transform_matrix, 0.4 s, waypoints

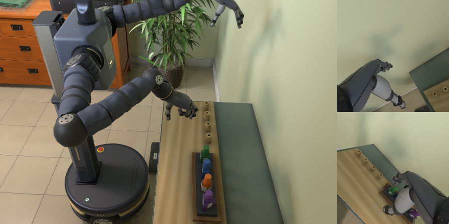R 433 -286 239, 0 0 -100, 97 22 0, 70, tips 15 4 124, 24 89 126, 6 89 126, -10 40 66, -21 39 59. L 625 76 450, 0 0 -100, -100 0 0, 96, tips 15 12 123, 21 -106 124, 4 -106 125, -13 -107 122, -28 -104 102. Base. Camera 399 -1105 985, -1 75 -66, 100 3 2
right matrix: -0.224 0.974 0.001 0.433 0.974 0.224 -0.004 -0.286 -0.004 0.000 -1.000 0.239; gripper: 0.070; thumb: 0.015 0.004 0.124; index: 0.024 0.089 0.126; middle: 0.006 0.089 0.126; ring: -0.010 0.040 0.066; little: -0.021 0.039 0.059
left matrix: 0.000 -1.000 0.000 0.625 -1.000 0.000 0.000 0.076 0.000 0.000 -1.000 0.450; gripper: 0.096; thumb: 0.015 0.012 0.123; index: 0.021 -0.106 0.124; middle: 0.004 -0.106 0.125; ring: -0.013 -0.107 0.122; little: -0.028 -0.104 0.102
base: 0.000 0.000 0.000

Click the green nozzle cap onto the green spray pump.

done
